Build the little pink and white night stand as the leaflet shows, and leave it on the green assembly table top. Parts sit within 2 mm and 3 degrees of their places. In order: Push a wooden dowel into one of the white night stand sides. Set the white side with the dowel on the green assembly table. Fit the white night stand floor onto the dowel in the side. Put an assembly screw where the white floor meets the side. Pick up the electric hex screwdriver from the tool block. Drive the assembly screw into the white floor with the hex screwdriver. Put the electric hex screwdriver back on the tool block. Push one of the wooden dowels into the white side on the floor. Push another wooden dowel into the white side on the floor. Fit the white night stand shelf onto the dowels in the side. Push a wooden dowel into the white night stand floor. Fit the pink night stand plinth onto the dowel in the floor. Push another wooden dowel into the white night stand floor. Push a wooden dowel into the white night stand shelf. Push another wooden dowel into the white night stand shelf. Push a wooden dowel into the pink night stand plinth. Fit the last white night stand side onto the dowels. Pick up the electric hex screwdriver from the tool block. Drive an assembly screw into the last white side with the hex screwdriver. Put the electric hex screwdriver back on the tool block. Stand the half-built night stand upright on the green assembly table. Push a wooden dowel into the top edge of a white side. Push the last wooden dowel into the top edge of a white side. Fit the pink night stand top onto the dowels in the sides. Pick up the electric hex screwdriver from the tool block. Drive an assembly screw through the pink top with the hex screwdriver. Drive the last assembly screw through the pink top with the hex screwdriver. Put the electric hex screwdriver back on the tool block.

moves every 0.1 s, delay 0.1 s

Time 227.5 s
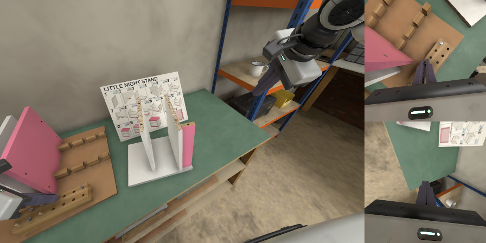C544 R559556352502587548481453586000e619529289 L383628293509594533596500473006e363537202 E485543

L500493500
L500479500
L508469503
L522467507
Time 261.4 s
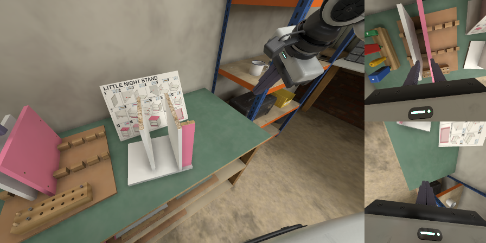C544 R559555352502587548481453586000e619529290 L347578321502600500589498547036e375524253 E485543

L475516500
L491506501
L499500502
hold
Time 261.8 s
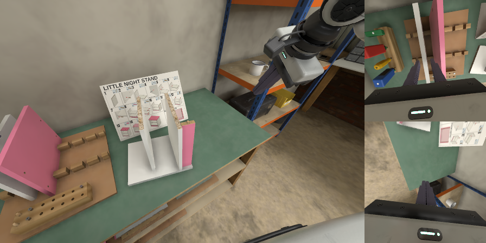C544 R559555352502587548481453586000e619529290 L340583321501600500587499548036e377525257 E485543

hold
hold
L500517499500499501500
L500534499e493512490
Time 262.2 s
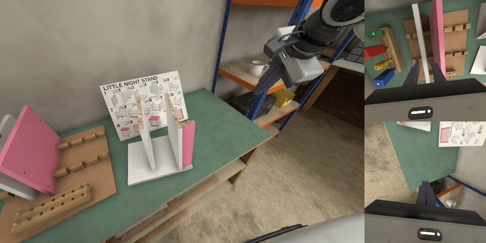C544 R559555352502587548481453586000e619529290 L340585321500600499587500549036e376527256 E485543

L500543499
L500540500
L500530500
L500517500
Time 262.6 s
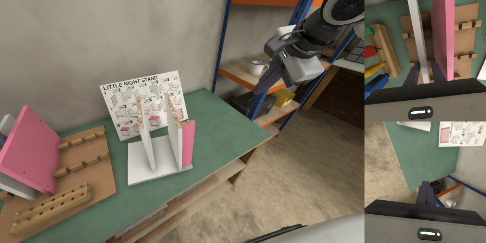C544 R559555352502587548481453586000e619529290 L340602321500600499587500549036e375533254 E485543

L500507500
hold
hold
L500500500501500500464
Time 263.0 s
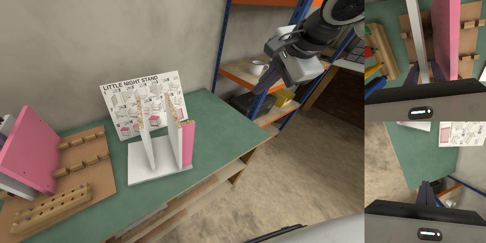C544 R559555352502587548481453586000e619529290 L340603321500600499587500549036e375534254 E485543

hold
L500500500500500500500
hold
hold
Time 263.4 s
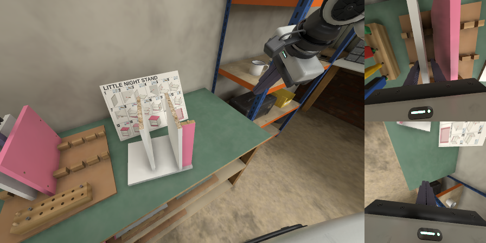C544 R559555352502587548481453586000e619529290 L340603321500600500587500549017e374534254 E485543

hold
hold
L501500500
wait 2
L500486500
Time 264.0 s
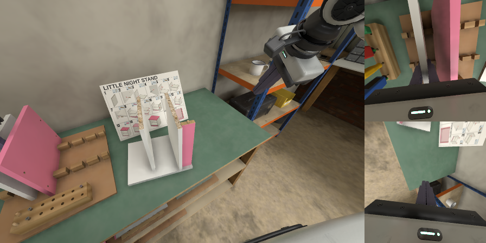C544 R559555352502587548481453586000e619529290 L340603320499600500587501549015e374534254 E485543

L500472501
L500462502
L501459501
L500455500
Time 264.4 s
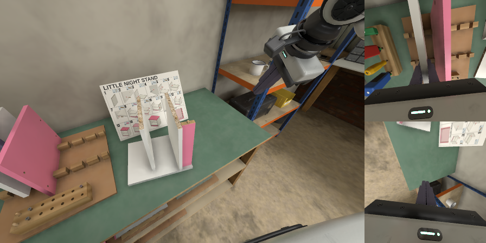C544 R559555352502587548481453586000e619529290 L340587320500600499587500549015e376528255 E485543

L500456500
L500472500
L500490500
L499498500
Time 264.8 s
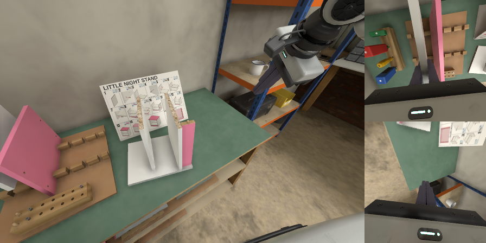C544 R559555352502587548481453586000e619529290 L340578320500600500587500549015e377523256 E485543

hold
hold
hold
hold
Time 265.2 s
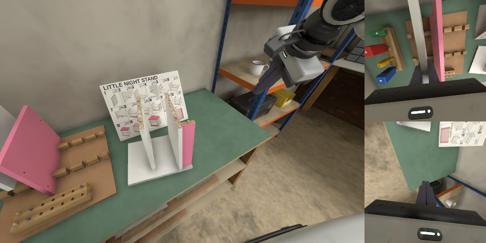C544 R559555352502587548481453586000e619529290 L340578320500600500587500549015e377523257 E485543

B496500500
B483500500
B468500500
B457500500
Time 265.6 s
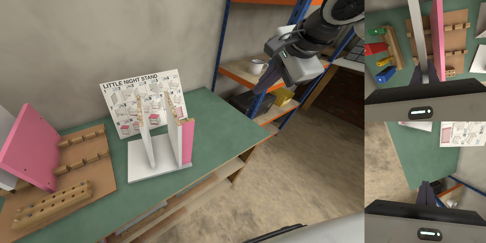C544 R559555352502588548481453586000e619529289 L340579320500600499587500549015e378523256 E485544

B457500499
B465500499
B481500500
hold
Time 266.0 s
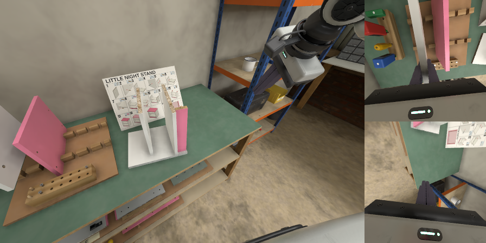C543 R559555352502587549481452586000e619529290 L340578321500600500587500549015e377523257 E485543

L500500503
hold
hold
hold
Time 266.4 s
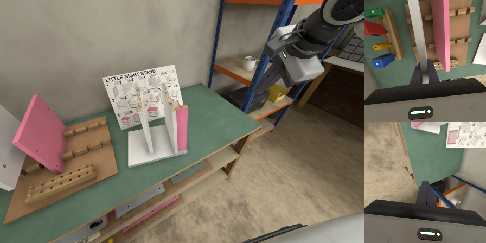C544 R559555352502587548481453586000e619529290 L340578321500600500587500549015e378523257 E485543

hold
hold
hold
L501494499501500500500
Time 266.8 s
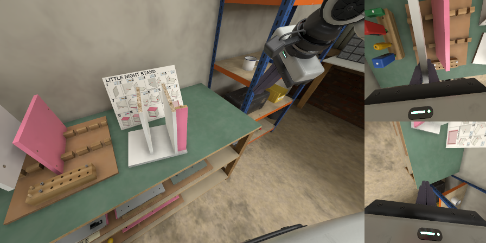C544 R559555352502587548481453586000e619529290 L340578320500600500587500549015e377523257 E485543

L501475499505497499500
L501454498509494497500
L502443498510494496500
L503443498510494496500
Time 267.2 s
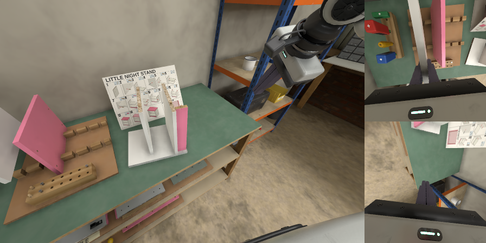C544 R559555352502587548481453586000e619529290 L341559320505599511583490555015e376517252 E485543

L504444499510493497500
L505445499511493497500
L513447502513493495500e496484482
L522453505514492495500e490491475
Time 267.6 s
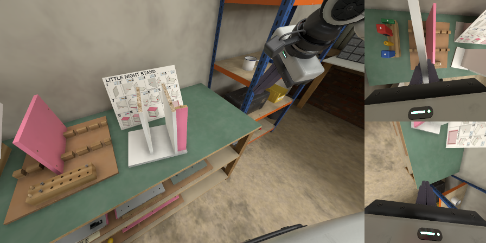C544 R559555352502587548481453586000e619529290 L345537320509595529575474561015e375509247 E485543

L533464510515491495500e485504470
L541476513515490494500e484513469
L547488515515491493500e485517472
R499499500500500501540 L551497516514492494500e487518475
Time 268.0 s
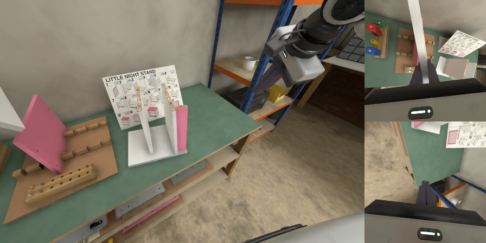C544 R559555352502588548481453586000e619529290 L360528325510587548564458564015e369513233 E485543

R491499502498500503540 L553502517513493494500e490517480
R482500504497501505540 L553504517513493495500e494511486
R478500504496501506540 L551506518513493495500e496510489
R478498504496501507540 L551506518513493495500e497509493
